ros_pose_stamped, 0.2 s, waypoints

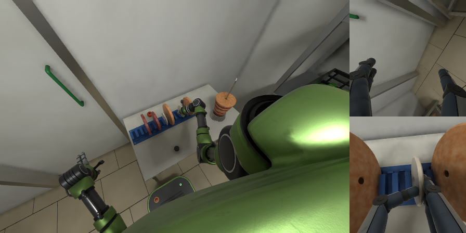R 607 -370 104, 57 -1 -82, 0 -100 1, 6, tips 0 13 127, 12 36 158, -12 36 158. L 478 335 182, 74 22 -64, -61 -18 -77, 126, tips 0 75 145, 12 -74 147, -12 -74 147. Base. Head -29 56. Camera 96 -35 922, 49 -27 -83, -48 -88 0
right_pose: {position: {x: 0.6072, y: -0.3703, z: 0.1045}, orientation: {x: 0.954, y: 0.001, z: 0.301, w: 0.007}}
right_gripper: {position: 0.0060}
right_thumb: {thumb_x: 0.0000, thumb_y: 0.0129, thumb_z: 0.1275}
right_index: {index_x: 0.0115, index_y: 0.0359, index_z: 0.1578}
right_middle: {middle_x: -0.0115, middle_y: 0.0361, middle_z: 0.1578}
left_pose: {position: {x: 0.4779, y: 0.3349, z: 0.1822}, orientation: {x: -0.723, y: 0.544, z: -0.255, w: 0.342}}
left_gripper: {position: 0.1261}
left_thumb: {thumb_x: 0.0000, thumb_y: 0.0752, thumb_z: 0.1454}
left_index: {index_x: 0.0115, index_y: -0.0741, index_z: 0.1465}
left_middle: {middle_x: -0.0115, middle_y: -0.0741, middle_z: 0.1465}
base: {forward: 0.0000, left: 0.0000, turn_left: 0.000}
head: {pan: -0.499, tilt: 0.971}

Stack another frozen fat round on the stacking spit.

right_pose: {position: {x: 0.5836, y: -0.3762, z: 0.1898}, orientation: {x: 0.939, y: -0.044, z: 0.335, w: -0.064}}
right_gripper: {position: 0.0000}
right_thumb: {thumb_x: 0.0000, thumb_y: 0.0276, thumb_z: 0.1102}
right_index: {index_x: 0.0115, index_y: 0.0272, index_z: 0.1579}
right_middle: {middle_x: -0.0115, middle_y: 0.0271, middle_z: 0.1580}
left_pose: {position: {x: 0.4777, y: 0.3345, z: 0.1825}, orientation: {x: -0.724, y: 0.546, z: -0.251, w: 0.339}}
base: {forward: 0.0000, left: 0.0004, turn_left: 0.000}
head: {pan: -0.487, tilt: 0.977}
